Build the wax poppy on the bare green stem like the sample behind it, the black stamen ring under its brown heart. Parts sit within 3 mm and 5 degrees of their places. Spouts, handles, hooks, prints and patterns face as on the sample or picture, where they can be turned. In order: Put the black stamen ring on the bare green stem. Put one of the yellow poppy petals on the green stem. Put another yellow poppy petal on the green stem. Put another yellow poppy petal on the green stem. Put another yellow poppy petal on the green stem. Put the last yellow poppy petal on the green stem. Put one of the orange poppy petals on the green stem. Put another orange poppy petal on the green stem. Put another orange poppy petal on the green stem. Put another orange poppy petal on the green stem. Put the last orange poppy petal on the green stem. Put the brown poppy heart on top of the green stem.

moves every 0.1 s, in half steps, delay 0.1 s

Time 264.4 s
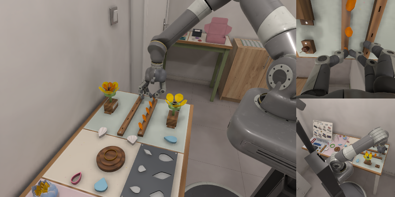C535 R513633454500600500404500528000t500498670i530560678m500518676r470560678e582496433

Rt500510495
Rt500511495
Rt500511495
hold
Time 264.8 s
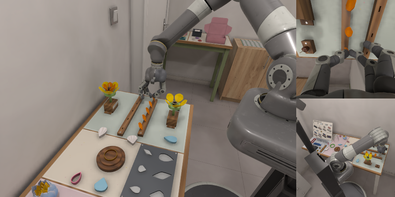C535 R513633454500600500404500528000t500500670i530560678m500519676r470560678e582496433

hold
R500484500
R500464500
R500444498500502500500
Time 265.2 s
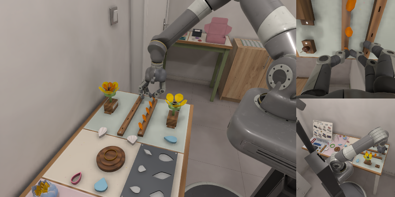C535 R513632454500600500404500528000t500501670i530560678m500520676r470560678e582495433

R504430494500510500500e523462475
R517426477500538500500e528446461
R532428460498568500500
R539436448498584500500
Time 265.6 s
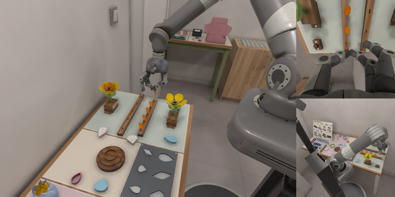C535 R514617452500600501409499541000t500501670i530560678m500520676r470560678e587485427

R539444444498590500500
R541448446498592498500
R541450448498592498500e516442421
R539460450498592500500e514450425
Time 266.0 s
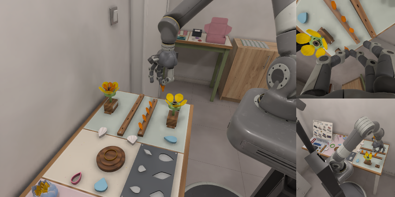C535 R524603438500600500463500593000t500501670i530560678m500520676r470560678e592466405

R535472454498592500500e506460428
R530482460498592500500e500468436
R530488462498592498500e499474442
R528494463500590498500e497480448
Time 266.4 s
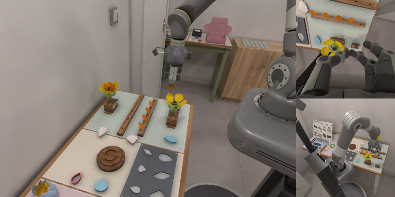C535 R531597429499600500525500597000t500501670i530560678m500520676r470560678e593459393

R528500463500590500500e497484452
R526506465500592500500e496486460
R526514467500586500500
R515524479498556500500
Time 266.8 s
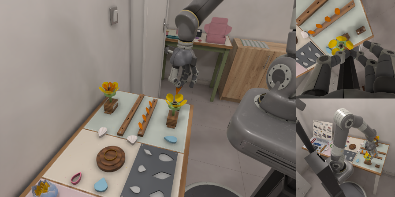C535 R538597421500600500583500557000t500501670i530560678m500520676r470560678e592455382

R506528492498524500500
R502522500500508500500
R500512498500504500500
hold
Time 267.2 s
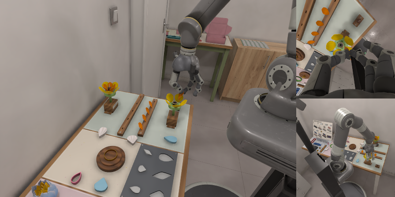C535 R540602418500600500595500532000t500501670i530560678m500520676r470560678e590456383

hold
hold
hold
hold
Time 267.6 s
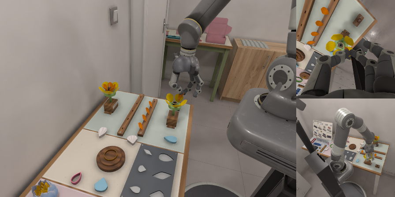C535 R540603418500600500595500531000t500501670i530560678m500520676r470560678e590456383

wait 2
R500508500
R500516500
R500516502
R500514500
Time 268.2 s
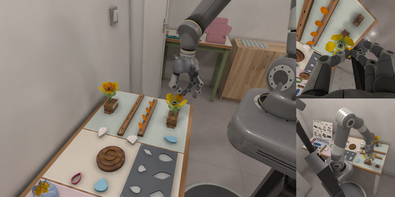C535 R540605418500600500595500531000t500501670i530560678m500520676r470560678e589457386

R500512500
R502510500
R500508500
R500506500
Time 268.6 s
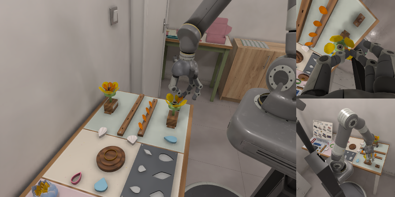C535 R540607418500600500595500531000t500501670i530560678m500520676r470560678e588457387

R498504498
R496504498
R496506498
R496506500
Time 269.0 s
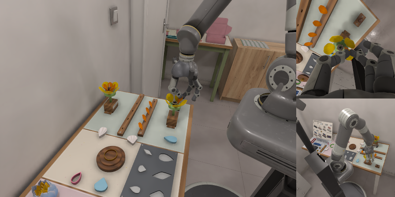C535 R540608418500600500595500531000t500501670i530560678m500520676r470560678e587458388

R498508500
R498510500
R498510500
hold
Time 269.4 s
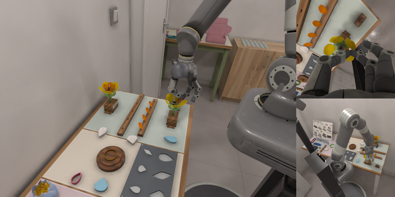C535 R539610418500600500595500531000t500503669i530560678m500521677r470560678e586459390

R500502500
R502496500
hold
hold
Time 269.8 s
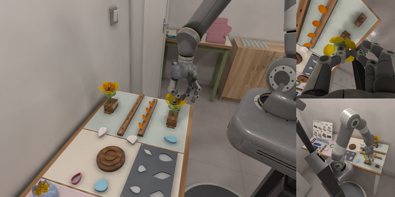C535 R539610418500600500595500531000t500503669i530560678m500521677r470560678e586459390

hold
Rt500490505m500505500
Rt500483508
Rt500483508m500505499
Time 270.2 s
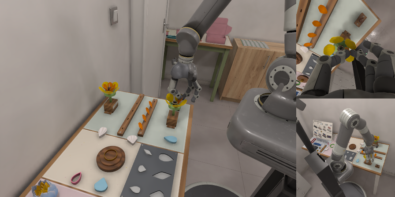C535 R539610418500600500595500531000t500500671i530560678m500523677r470560678e587459390

Rt500487506m500504500
Rt500497501m500500501
Rt500502499
Rt500503498m500498501
hold
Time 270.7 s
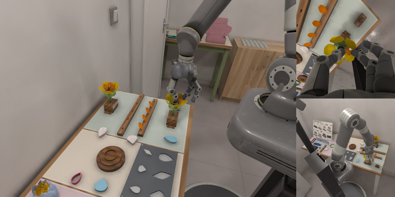C535 R539610418500600500595500531014t500488676i530560678m500526678r470560678e587459390

hold
R506482500
R506466504500494500500
R493462510500468500500
R479470517500438500500e516500503
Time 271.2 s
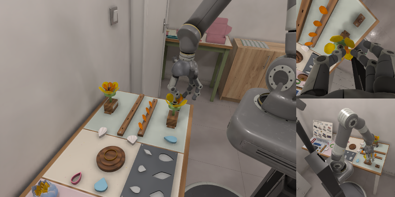C535 R540605418500600500593500536013t500489675i530560678m500525678r470560678e589457385

R469484522500418500500e511508527
R465496522500408500500e504516542
R463502522500406500500
R463504524500404500500
